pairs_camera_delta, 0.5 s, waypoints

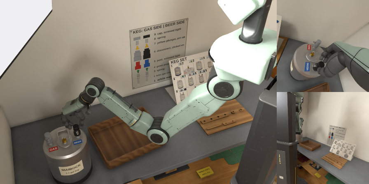R -304 160 1437, 3 76 64, -99 -6 12, 29, tips 19 32 149, 31 80 150, 8 81 150, -13 49 75. Base. Camera 2115, -3 -77 -64

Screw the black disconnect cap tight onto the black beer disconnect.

position x=+0 y=+0 z=+0 rotation rx=-2.2 ry=-35.6 rz=-29.6 grip=-1 thumb thumb_x=+0 thumb_y=-1 thumb_z=+0 index index_x=+0 index_y=+0 index_z=+0 middle middle_x=+0 middle_y=+0 middle_z=+0 ring ring_x=+0 ring_y=-1 ring_z=+5 | base forward=+0 left=+0 turn_left=+0.0
